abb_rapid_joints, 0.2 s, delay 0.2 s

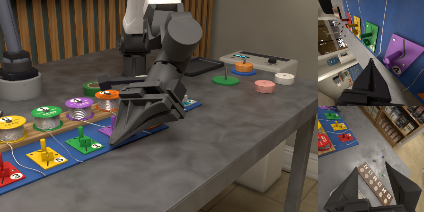R joints -52 -5 133 51 37 51, 308 -363 115, 64 48 -60, 77 -38 51, 75. L joints 28 21 125 -13 57 45, 377 -6 22, 28 -77 -58, 11 62 -78, 0. Camera 833 -338 300, -68 64 -36, 68 73 1
T_ROB_R: MoveAbsJ [-52.1,-4.8,132.9,51.1,36.9,51.5], vmax, fine, tool0;
T_ROB_R: g_MoveTo 75.0;
T_ROB_L: MoveAbsJ [28.3,20.8,125.3,-12.7,57.0,44.7], vmax, fine, tool0;
T_ROB_L: g_MoveTo 0.4;

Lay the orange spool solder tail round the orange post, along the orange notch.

T_ROB_L: MoveAbsJ [28.2,20.8,125.3,-13.0,57.4,44.8], vmax, fine, tool0;
T_ROB_L: g_MoveTo 15.4;
